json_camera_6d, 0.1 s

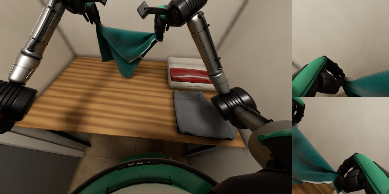R 52 -284 431, -9 16 98, -13 -98 15, 1, tips 13 45 121, 19 61 125, 4 61 126, -13 55 122, -28 55 109. L -241 -371 485, -6 15 99, 8 99 -14, 0, tips 15 -46 122, 21 -59 126, 5 -55 125, -13 -50 121, -28 -52 109. Base. Head -7 49. Camera 526, 1 -59 -81
{"right": {"position": [0.052, -0.284, 0.431], "rotation": [-0.987, 0.116, -0.111, -0.131, -0.981, 0.145], "gripper": 0.001, "thumb": [0.013, 0.045, 0.121], "index": [0.019, 0.061, 0.125], "middle": [0.004, 0.061, 0.126], "ring": [-0.013, 0.055, 0.122], "little": [-0.028, 0.055, 0.109]}, "left": {"position": [-0.241, -0.371, 0.485], "rotation": [0.995, -0.073, 0.072, 0.083, 0.986, -0.141], "gripper": 0.000, "thumb": [0.015, -0.046, 0.122], "index": [0.021, -0.059, 0.126], "middle": [0.005, -0.055, 0.125], "ring": [-0.013, -0.050, 0.121], "little": [-0.028, -0.052, 0.109]}, "base": [0.000, 0.000, 0.000], "head": [-0.119, 0.852]}

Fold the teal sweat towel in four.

{"right": {"position": [0.053, -0.300, 0.441], "rotation": [-0.987, 0.118, -0.108, -0.131, -0.983, 0.128], "gripper": 0.000, "thumb": [0.021, 0.075, 0.103], "index": [0.020, 0.038, 0.116], "middle": [0.005, 0.048, 0.120], "ring": [-0.013, 0.054, 0.121], "little": [-0.028, 0.055, 0.109]}, "left": {"position": [-0.239, -0.386, 0.497], "rotation": [0.995, -0.074, 0.070, 0.083, 0.989, -0.124], "gripper": 0.000, "thumb": [0.020, -0.077, 0.102], "index": [0.020, -0.034, 0.114], "middle": [0.005, -0.044, 0.120], "ring": [-0.013, -0.050, 0.121], "little": [-0.028, -0.052, 0.109]}, "base": [0.000, 0.000, 0.000], "head": [-0.119, 0.852]}
